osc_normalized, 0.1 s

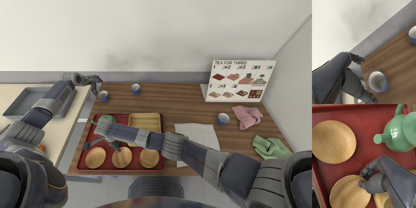R 286 218 26, -44 -34 -83, 65 51 -56, 2, tips 15 39 125, 24 56 126, 7 56 127, -10 43 56, -22 42 51. L 662 393 142, 8 0 -100, -100 1 -8, 96, tips 15 12 123, 24 -105 125, 6 -106 125, -10 -40 66, -21 -39 60. Base. Head 0 54. Camera 107 3 732, 58 0 -82, 0 -100 0

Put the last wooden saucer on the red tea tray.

[0.000, 0.000, 0.000, 0.000, 0.000, 0.000, 0.78, 0.000, -0.025, -0.003, 0.002, 0.017, -0.004, 0.000, 0.021, -0.003, 0.000, 0.000, 0.000, 0.000, 0.000, 0.000, 0.000, 0.000, 0.000, 0.000, 0.000, 0.000, -1.00, 0.000, 0.000, 0.000, 0.000, 0.000, 0.000, 0.000, 0.000, 0.000, 0.000, 0.000, 0.000, 0.000, 0.000, 0.000, 0.000, 0.000, 0.000, 0.000, 0.000]
